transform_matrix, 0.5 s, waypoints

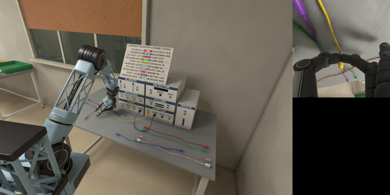R 770 33 34, 19 33 -92, -72 69 9, 0, tips 0 -15 157, 30 105 172, 0 7 159, -30 99 175. Base. Camera -340 -492 774, 88 13 -45, 16 -99 4
matrix: -0.671 -0.715 0.195 0.770 -0.643 0.692 0.327 0.033 -0.369 0.095 -0.925 0.034; gripper: 0.000; thumb: 0.000 -0.015 0.157; index: 0.030 0.105 0.172; middle: 0.000 0.007 0.159; ring: -0.030 0.099 0.175
base: 0.000 0.000 0.000

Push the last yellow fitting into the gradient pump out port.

matrix: -0.672 -0.715 0.195 0.770 -0.642 0.693 0.328 0.033 -0.369 0.095 -0.924 0.050; thumb: 0.000 -0.012 0.156; index: 0.030 0.112 0.167; middle: 0.000 0.003 0.158; ring: -0.030 0.111 0.167
